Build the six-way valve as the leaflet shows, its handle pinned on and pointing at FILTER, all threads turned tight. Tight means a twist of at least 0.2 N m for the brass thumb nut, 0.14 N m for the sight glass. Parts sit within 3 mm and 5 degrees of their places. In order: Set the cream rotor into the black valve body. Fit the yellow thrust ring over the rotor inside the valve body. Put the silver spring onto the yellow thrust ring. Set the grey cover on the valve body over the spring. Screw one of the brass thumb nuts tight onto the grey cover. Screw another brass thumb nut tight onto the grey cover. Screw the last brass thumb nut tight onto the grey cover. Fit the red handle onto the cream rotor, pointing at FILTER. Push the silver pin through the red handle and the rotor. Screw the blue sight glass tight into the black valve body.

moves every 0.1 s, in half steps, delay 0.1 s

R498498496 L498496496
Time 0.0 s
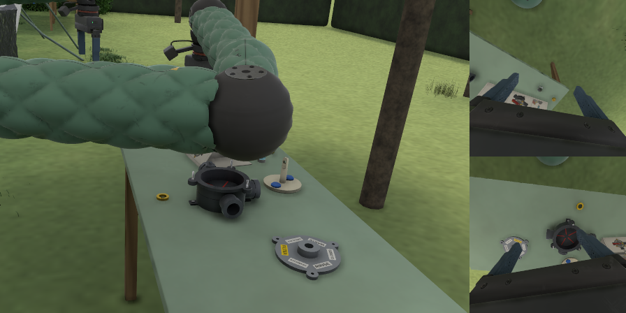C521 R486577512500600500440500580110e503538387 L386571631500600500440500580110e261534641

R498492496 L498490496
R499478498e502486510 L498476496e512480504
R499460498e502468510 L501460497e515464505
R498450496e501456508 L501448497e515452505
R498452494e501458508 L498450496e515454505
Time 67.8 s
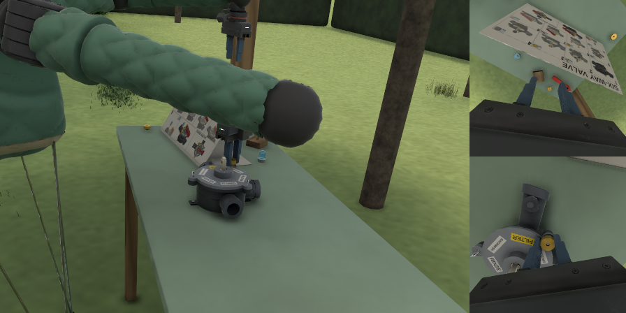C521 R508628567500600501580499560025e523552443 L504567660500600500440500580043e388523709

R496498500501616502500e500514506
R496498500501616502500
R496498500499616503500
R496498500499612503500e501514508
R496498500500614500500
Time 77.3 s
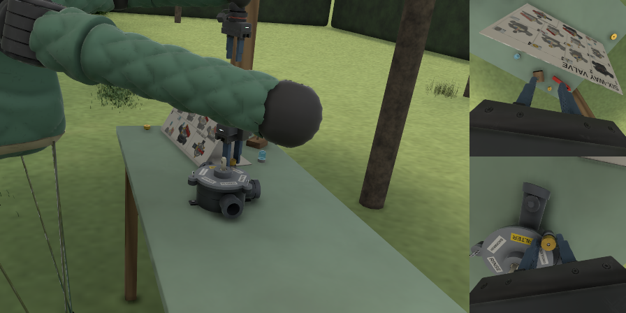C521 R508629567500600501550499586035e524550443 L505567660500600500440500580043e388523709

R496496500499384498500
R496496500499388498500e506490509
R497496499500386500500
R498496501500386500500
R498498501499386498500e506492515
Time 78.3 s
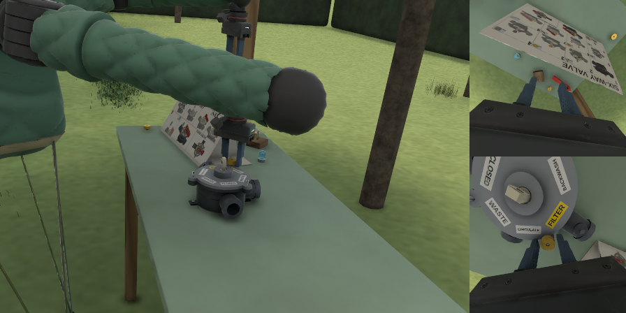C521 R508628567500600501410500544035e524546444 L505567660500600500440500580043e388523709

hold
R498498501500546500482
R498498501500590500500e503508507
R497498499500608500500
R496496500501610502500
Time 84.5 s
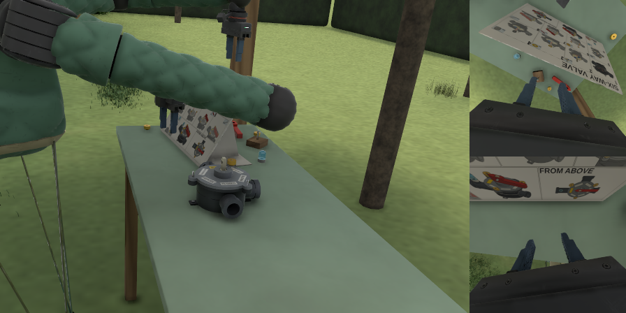C521 R450627631500600500567500426052e524571530 L504567660500600500440500580043e388523709

R441510615503484501500e454508620
R447510614502484499500
R452510616502484499500
R453512618500484500500
R454512620502484499500
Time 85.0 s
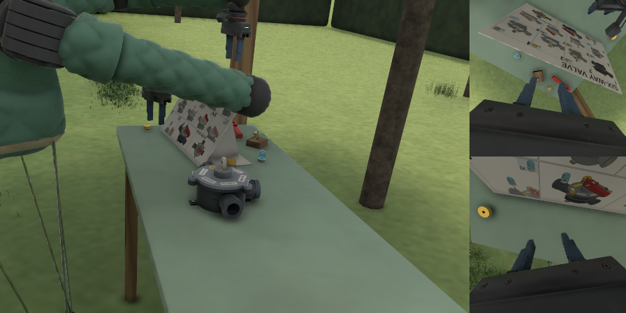C521 R436630662500600499577500436052e510572561 L504567660500600500440500580043e388523709

R455510618502484499500
R458510614502484499500
R463516601502484499500
R469524584503486501500
R482526552503492501500
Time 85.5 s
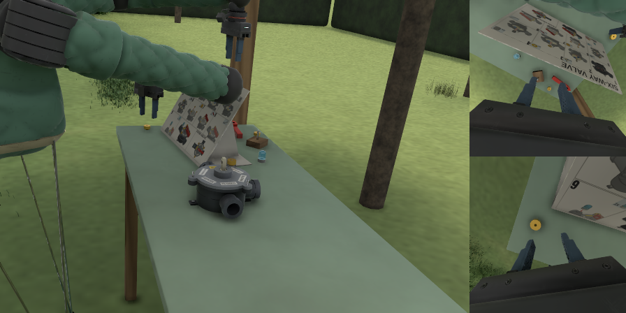C521 R425635691500600499585500448052e492572584 L504567660500600500440500580043e388523709

R495522524502496499500
R500512506502498499500
hold
hold
hold
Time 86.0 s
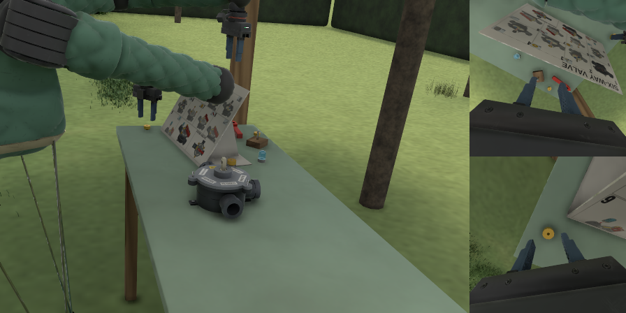C521 R424639694500600500586500450052e489573587 L504567660500600500440500580043e388523709

hold
R500498496
R504496494
R504496494
hold
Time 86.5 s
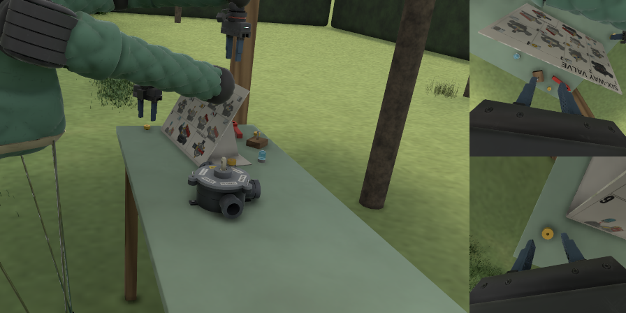C521 R425639694500600500586500449052e490573586 L504567660500600500440500580043e388523709

hold
hold
R497510499
R497522499
R497534499
R499536498
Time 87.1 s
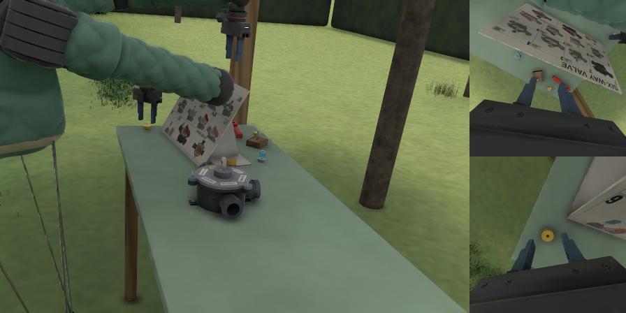C521 R424643694500600500586500449052e489576586 L504567660500600500440500580043e388523709

R499532498
R498520496
R498508496
L498496496
hold
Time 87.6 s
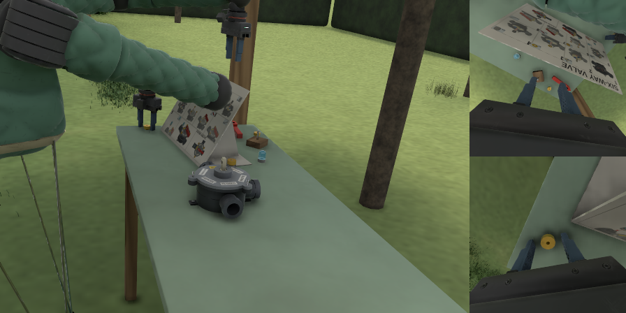C521 R424649694500600500586500449052e488578586 L504567660500600500440500580043e388523709

R501496497500500500460
R501496497500500500460
R499496498500500500460
R499496498500500500460
R499496498500500500471
hold
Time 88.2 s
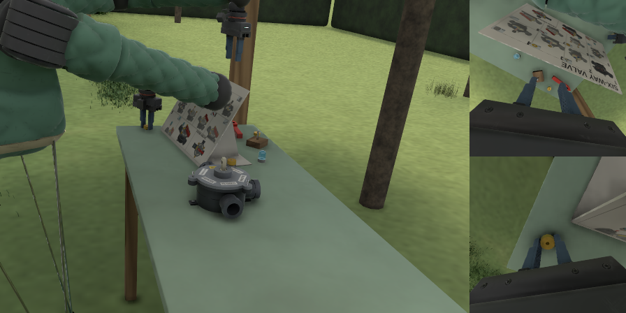C521 R424649694500600500586500450025e488578586 L504567660500600500440500580043e388523709

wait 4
R501484493500496500500
R507472484500492500500
R521458461500480500500
R536454434500464500500
R552456410500452500500
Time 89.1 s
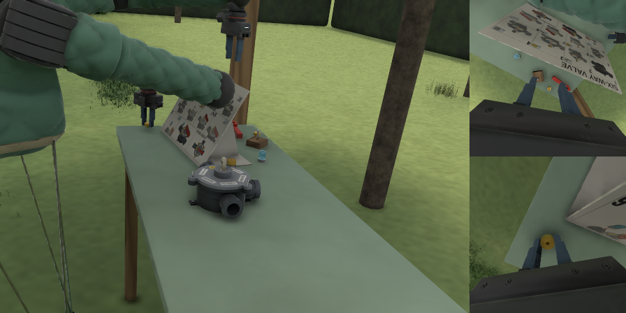C521 R427643689500600500591500459025e495574581 L504567660500600500440500580043e388523709

R561464395500444500500
R563470388498440501500
R563472388498440501500
R563472388498440501500
R563472390498442501500
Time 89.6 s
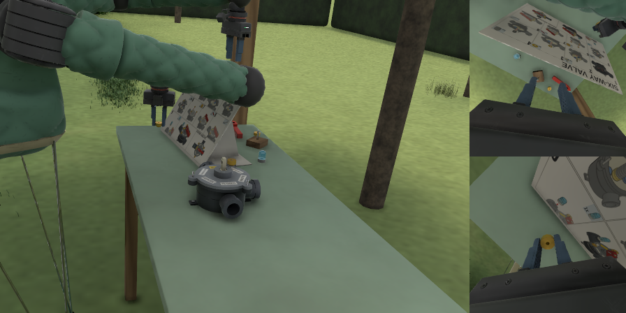C521 R443635663500600500600500508025e515565557 L504567660500600500440500580043e388523709

R563470388498440501500
R563472388498440501500
R563472390500442500500
R563474390500442500500
R563472390500442500500
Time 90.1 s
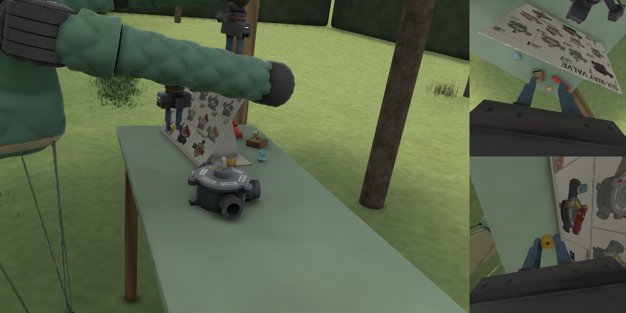C521 R459629635500600501582500557025e528556527 L504567660500600500440500580043e388523709

R563472388498440501500e528464378
R563472388498440501500e522462374
R562472393498442501500e515462377
R562472393499442498500
R563472390499442498500
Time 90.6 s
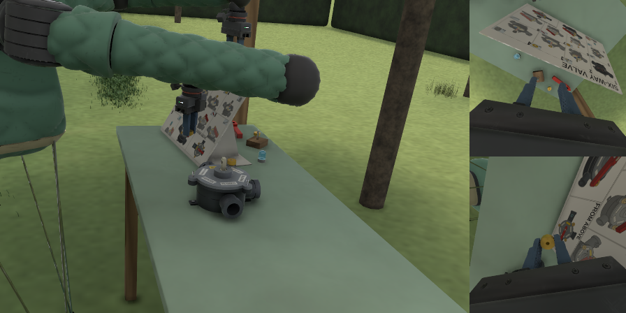C521 R476622606500600500541500591025e534546492 L504567660500600500440500580043e388523709

R562472391498442501500
R562472391498442501500e485470368
R560472393500442500500
R559472396499442498500
R559472394497440499500
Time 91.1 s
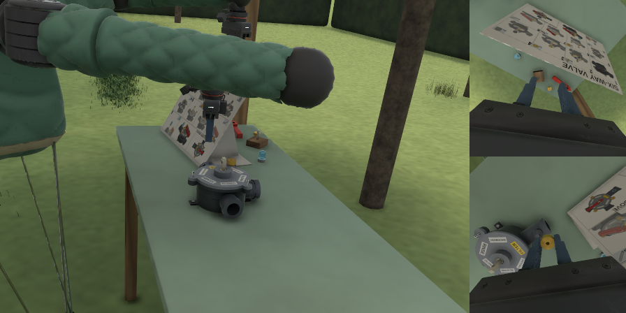C521 R493615578500600501490499599025e529538455 L505567660500600500440500580043e388523709

R560472393497440499500
R560472393500442500500e450482382
R559474396500442500500
R561480395500440500500
R558492399499442498500
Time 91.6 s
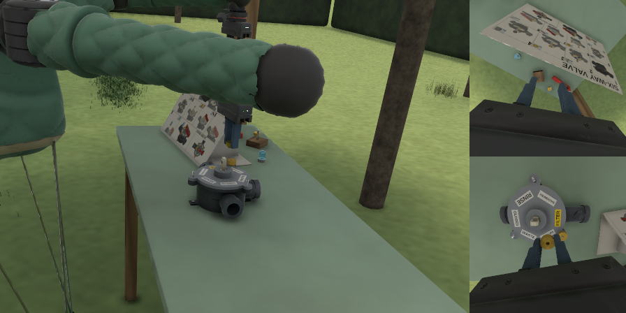C521 R510609550500600501440499580025e514535422 L504567660500600500440500580043e388523709

R545518419497448499500
R532540442497454499500
R518544469499468498500
R506532487500482500500
R499514498
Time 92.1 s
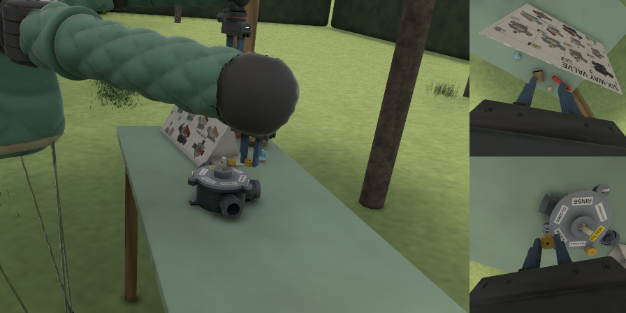C521 R519616533500600500414500551025e506537410 L505567660500600500440500580043e388523709

R496502502
hold
hold
hold
hold
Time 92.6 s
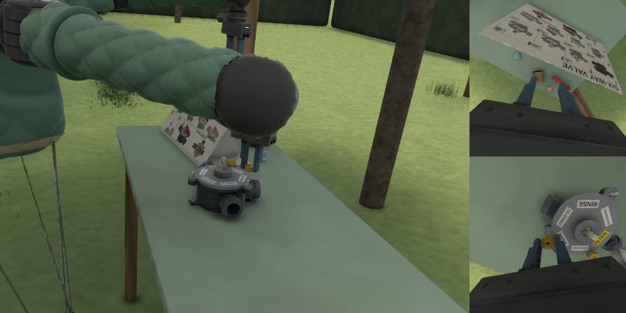C521 R519618533500600500413500550025e506538410 L504567660500600500440500580043e388523709

R497496503
R493496505
hold
hold
hold
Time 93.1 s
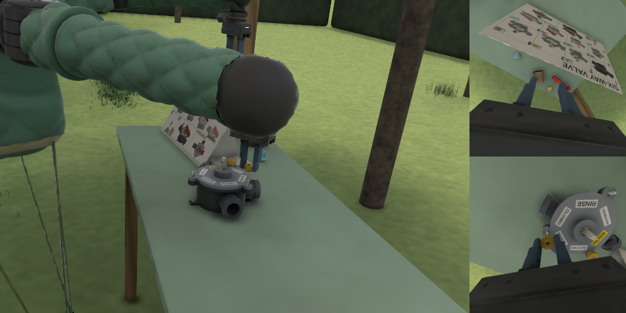C521 R519618534499600500413500550025e506538410 L504567660500600500440500580043e388523709

R498502501
R498508501
R498514501501500497500
R497518499
R497520499
R498516501
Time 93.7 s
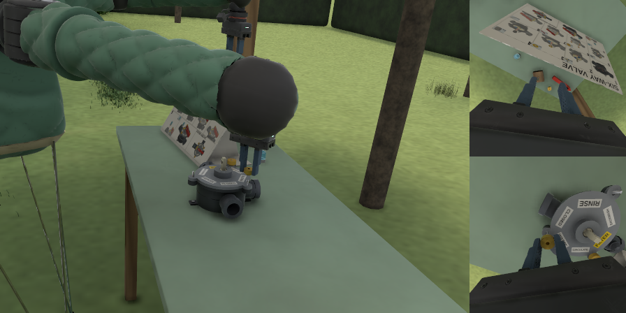C521 R519622534500600500413500550025e506539411 L505567660500600500440500580043e388523709

R498514501
R497512499
R496512500e512496513
R496510502e510498515 Le512508493
R498506501
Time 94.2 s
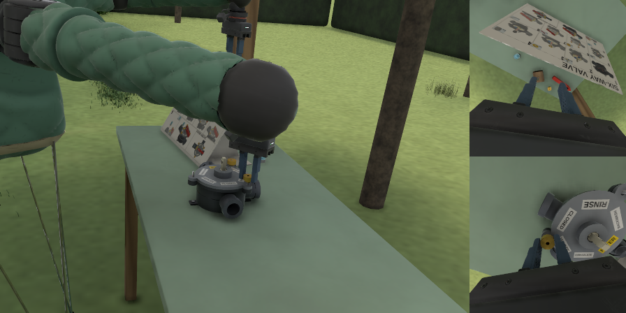C521 R519626534501600500413500550025e507539412 L504567660500600500440500580043e388523709

R497502499
R497500499
hold
hold
R498496501
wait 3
R497498499500544500500
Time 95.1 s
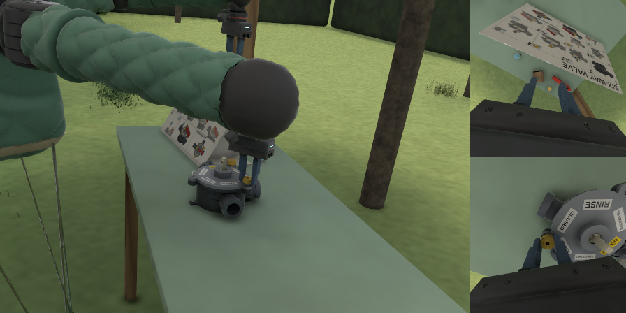C521 R519627534500600500413500550025e507539412 L505567660500600500440500580043e388523709

R497498499500586500500
R497498499500608500500
R496498500500608500500e507502508
R496498500502608499500
R496498500503608501500
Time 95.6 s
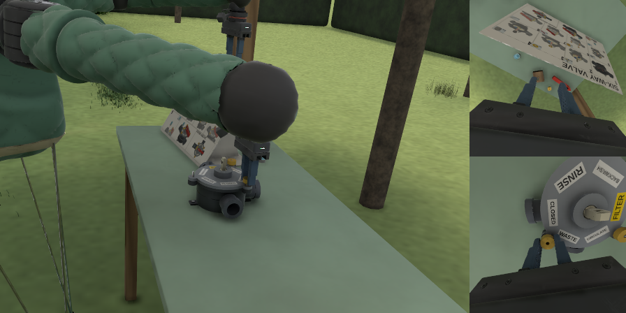C521 R519627534501600500474500597025e507540412 L505567660500600500440500580043e388523709

R496498500503610501500e506502510
R496498502501608502500
R496498502501608502500
R496498502502610499500
R496498502502610499500
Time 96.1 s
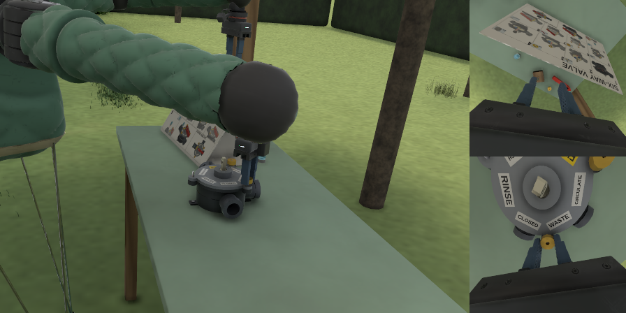C521 R519627534500600500566500575025e507541412 L505567660500600500440500580043e388523709

R496498502502608499500e507500508
R496498502502610499500
R496498502502608499500
R498498501502608499500
R498498501502610499500
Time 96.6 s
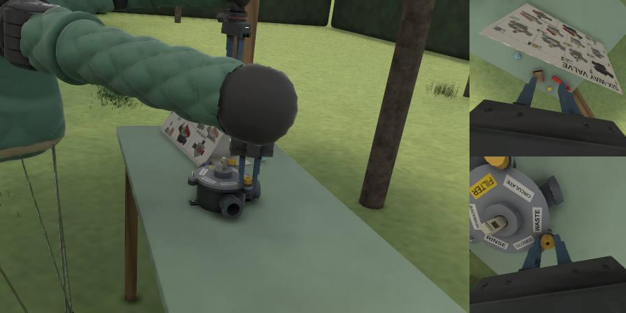C521 R519627534501600500599499487025e507542411 L505567660500600500440500580043e388524709

R498498501502608499500e508500514
R498498501500608500500
R498498501500608500500
R498498501502606499500
R498498501502608499500
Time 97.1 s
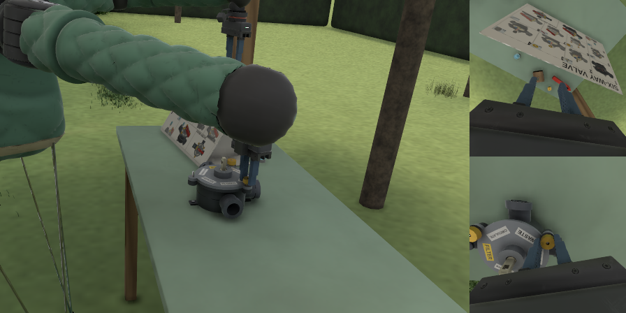C521 R519627534500600500544500410025e507542411 L504567660500600500440500580043e388523709

R498498501500608500500e509502511
R498498501501610502500
R498498501502608499500
R498498501502608499500
R498498501502608499500e506504510
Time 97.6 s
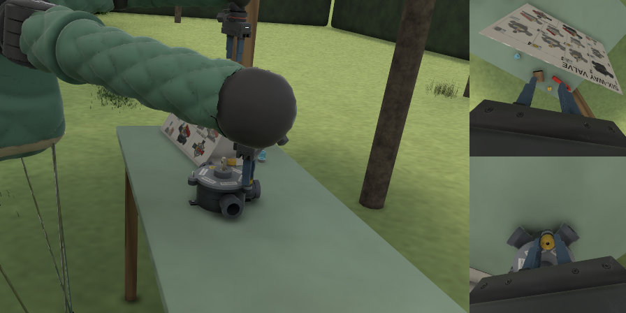C521 R519627534501600500450500414025e507543411 L504567660500600500440500580043e388523709

R498498501502608499500
R498500501500594500510
R498500501500520500500
R497498499502438499500e506498509
R497498499502394499500
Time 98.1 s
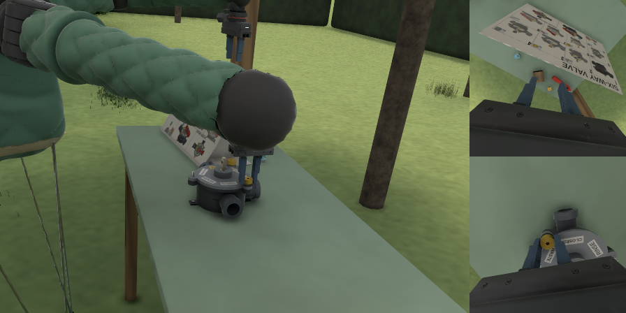C521 R519627534500600500411500454034e507543411 L504567660500600500440500580043e388523709

R498496501499384498500
R496496502499386498500
R496496502500388500500e509496511
R497498499500388500500
R497496499499388498500
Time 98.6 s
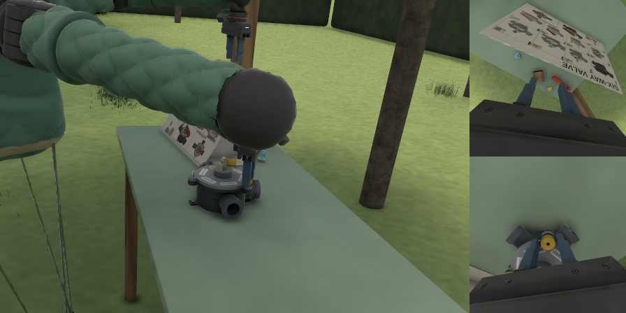C521 R519628534500600501493501400035e507542411 L505567660500600500440500580043e388523709

R497498499499384498500
R498496501499386498500e509498511
R498496501500388500500
R498496501500386500500
R497498499499386498500
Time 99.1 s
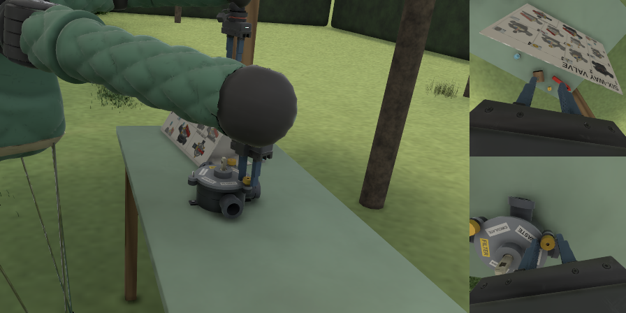C521 R519628534500600501582500443035e507542411 L505567660500600500440500580043e388523709

R496498500499386498500e510496513
R496496500500386500500
R498494501500388500500
R498496501499386498500
R498498501499386498500e510498513
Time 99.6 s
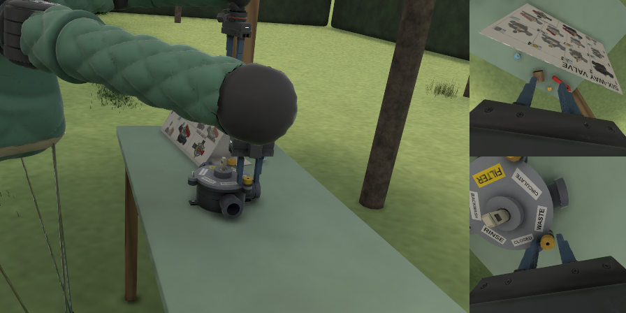C521 R519627534500600501591499541035e507541411 L504567660500600500440500580043e388523709

R496498502500388500500
R498496501500386500500
R496496500499386498500
R497496499499384498500e510494513
R498496501497386499500
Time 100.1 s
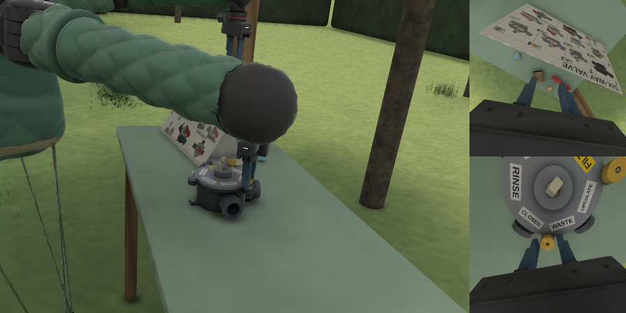C521 R519628534501600501512499599035e507540411 L505567660500600500440500580043e388523709

R498496501498388501500
R496498500500386500500
R497498499500386500500
R498496501499388498500e510498513
R496496502499394498500
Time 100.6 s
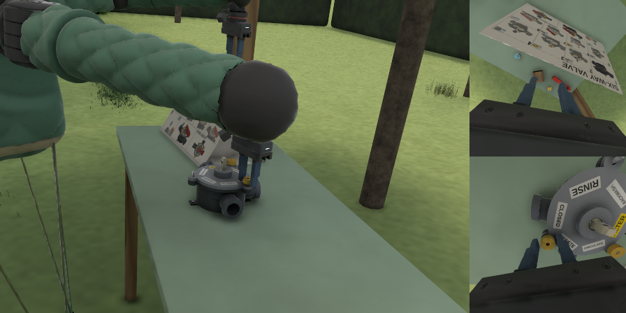C521 R519628534500600500421500561035e507540412 L504567660500600500440500580043e388523709

R496496502500434500500
R497498499500474500500
hold
hold
R496496502500546500482
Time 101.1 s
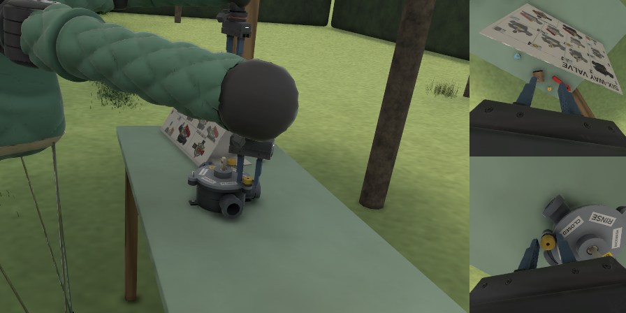C521 R519628534500600501403500526035e507540412 L504567660500600500440500580043e388523709

R496496502500590500500e510502513
R496498502500614500500
R497498499500614500500
R497498499501614502500e506504510
R496498500501614502492
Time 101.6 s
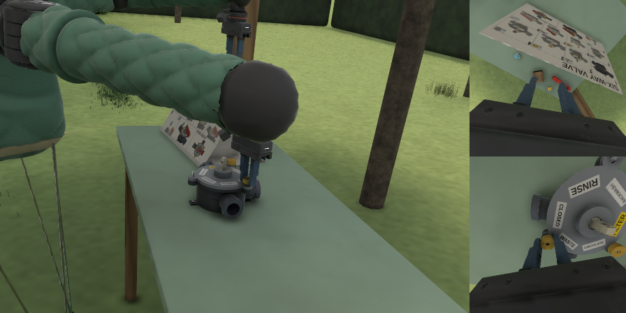C521 R519628534500600500454500589024e507540412 L505567660500600500440500580043e388523709

R496498500500614500500
R496498502501614502500e509500511
R496498502501614502500
R496498502501616502500
R496498502501614502500
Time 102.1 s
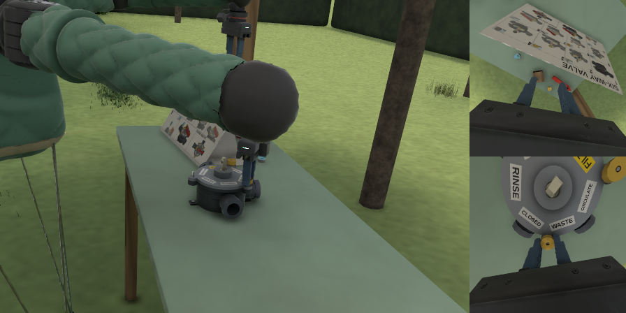C521 R519628534500600500552500585024e507540412 L504567660500600500440500580043e388523709

R496498502501614502500
R496498502501612502500e507498508
R496498502501612502500
R496498502501612502500
R496498502501614502500
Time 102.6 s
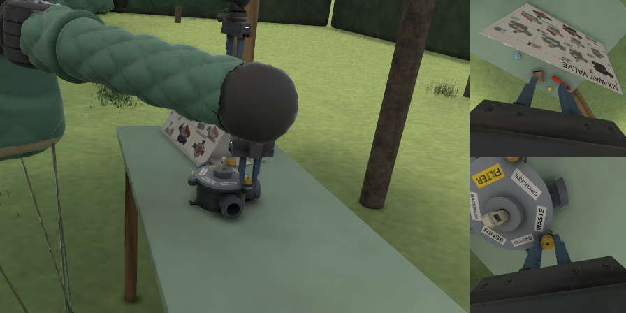C521 R519628534500600500600500500024e507541412 L504567660500600500440500580043e388523709

R498498501501614502500
R498498501503614501500e506500509
R498498501503616501500
R498498501501614502500
R498498501501612502500
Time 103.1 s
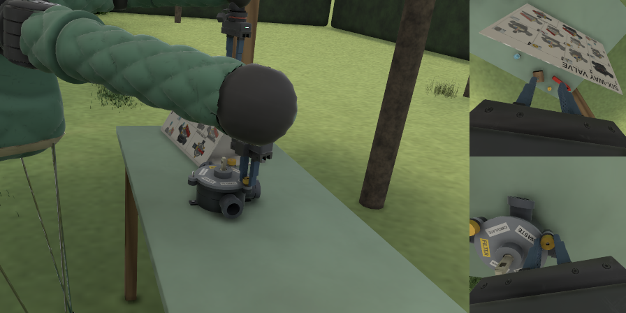C521 R519628534500600501552500414024e507542411 L504567660500600500440500580043e388523709

R498498501502614499500
R498498501500616500500e508500510
R498498501501616502500
R498498501502612499500
R498498501500614500500
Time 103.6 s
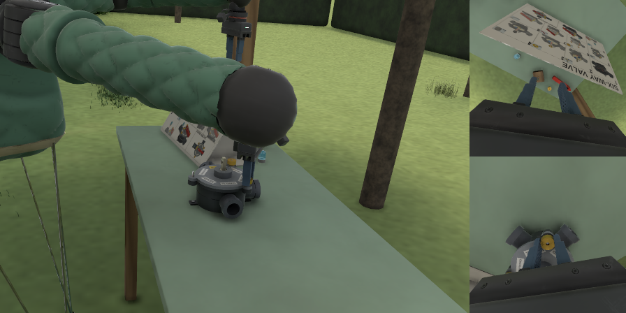C521 R519628534500600500453500412024e507542411 L504567660500600500440500580043e388523709

R498498501500616500500
R498498501502598499511
R498498501502522499500e507496506
R498498501500440500500
R498496501500396500500
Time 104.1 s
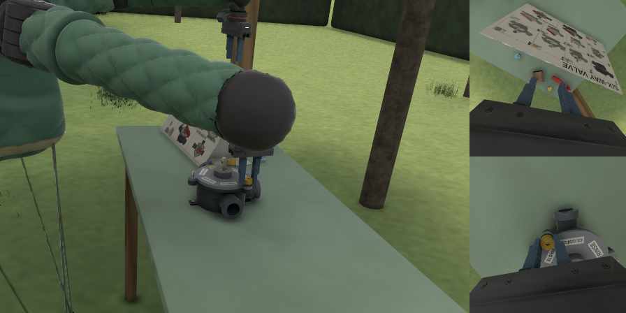C521 R519628534501600501411501454035e507542411 L504567660500600500440500580043e388524709

R496496500500386500500
R497496499499386498500
R497496499501386497500e506498510
R496496502500384500500
R496496502500384500500
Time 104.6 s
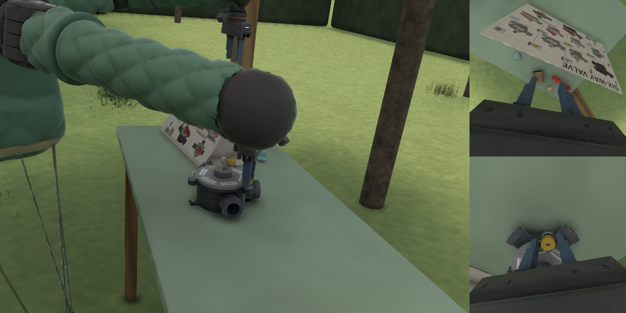C521 R519628534500600501493501400035e507542411 L505567660500600500440500580043e388523709

R496498500499386498500
R497498499501386497500e507494506
R498496501500384500500
R498496501500386500500
R498496501500386500500
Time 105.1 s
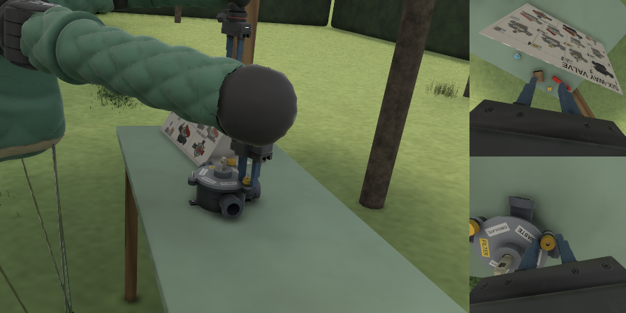C521 R519628534500600501582501443035e507541412 L504567660500600500440500580043e388523709

R497498499499386498500
R497496499499386498500e509496511
R496496500500386500500
R498496501500386500500
R498498501500384500500
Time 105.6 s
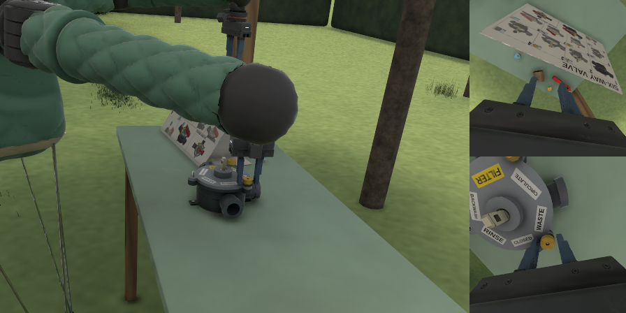C521 R519628534500600500591500541035e507541412 L504567660500600500440500580043e388523709

R498496501500386500500e510498513
R496498500500386500500
R496496502501388497500
R496498500502386499500e506500510
R497496499500386500500
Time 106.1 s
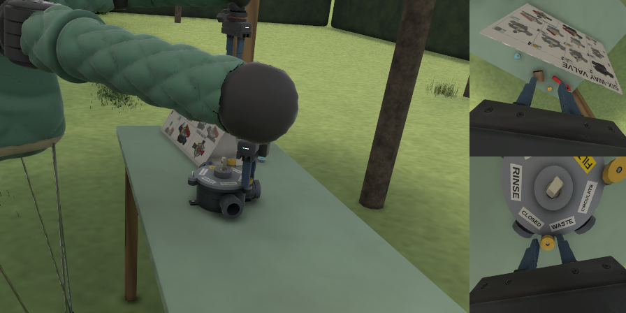C521 R519628534500600501513499599035e507540412 L505567660500600500440500580043e388523709

R498496501499386498500
R498498501499386498500e510500515
R498496501499388498500
R498496501500386500500
R496496500500392500500e509496511
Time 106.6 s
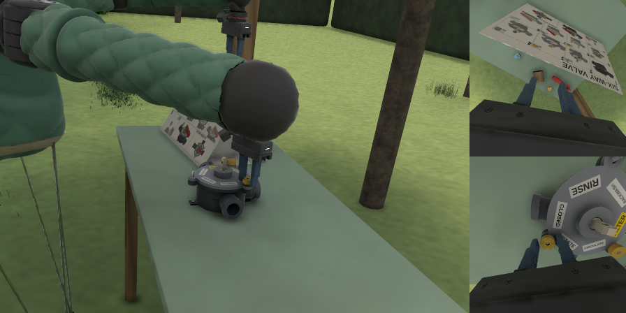C521 R519628534500600500422500562035e507540412 L505567660500600500440500580043e388523709

R497496499500432500500
R498496501499476498500
hold
hold
R497496499500546500482
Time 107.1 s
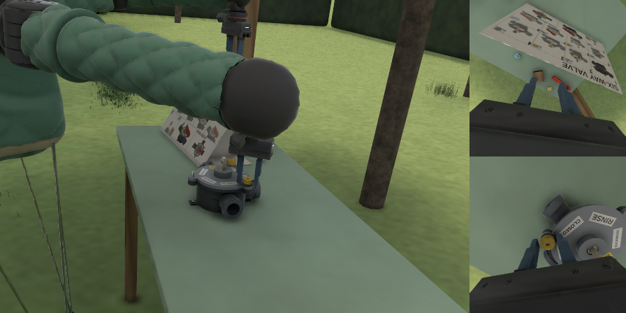C521 R519628534500600500403500526035e507539412 L504567660500600500440500580043e388523709

R497496499500592500500
R498496501500612500500
R498498501502614499500e507500508
R498498501502614499500
R498498501501614502492
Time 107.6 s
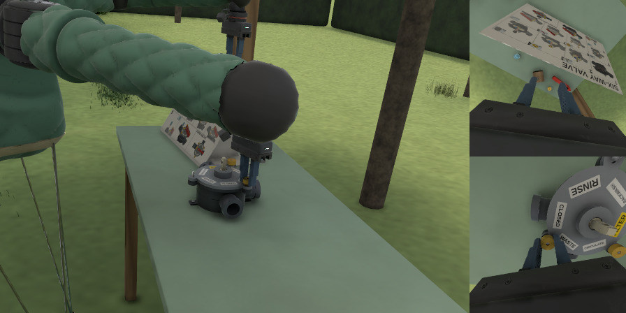C521 R519628534501600500453500588024e507540412 L504567660500600500440500580043e388523709

R498498501501614502500
R498498501502612499500
R498498501502612499500e507502512
R498498501502614499500
R498498501502616499500
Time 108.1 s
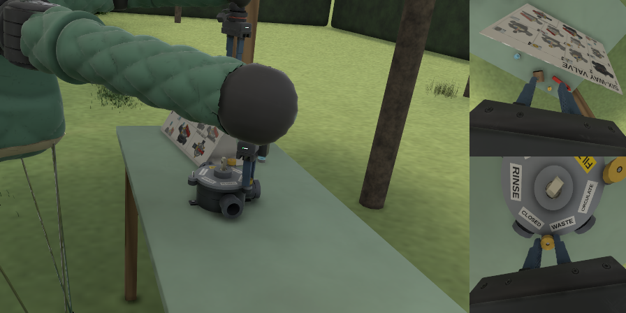C521 R519628534500600500551500586024e507541412 L505567660500600500440500580043e388523709

R498498501502614499500
R498498501502612499500e506502510
R498498501502614499500
R498498501502616499500
R498498501502614499500
